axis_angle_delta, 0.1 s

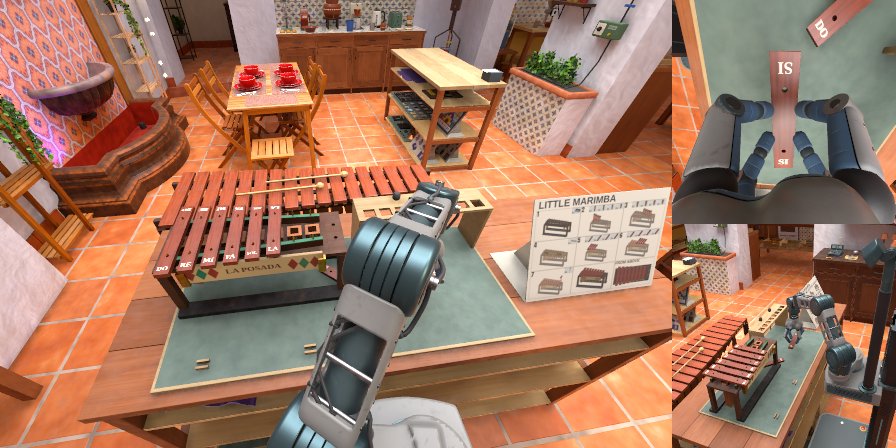R 438 -115 107, 0 0 -100, 80 -60 0, 43, tips 0 -31 157, 32 0 157, 0 31 157, -32 0 157. Base. Head -8 43. Camera 22 152 723, 73 -10 -68, -14 -99 0

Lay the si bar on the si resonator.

position: 0.2 0.4 2.8; rotation: 0.01 0.03 1.00 9.6; gripper: 2.8; thumb: 0.0 1.9 -0.8; index: -2.9 0.0 -1.4; middle: 0.0 -2.9 -1.4; ring: 2.8 0.0 -1.3
base: 0.0 0.0 0.0
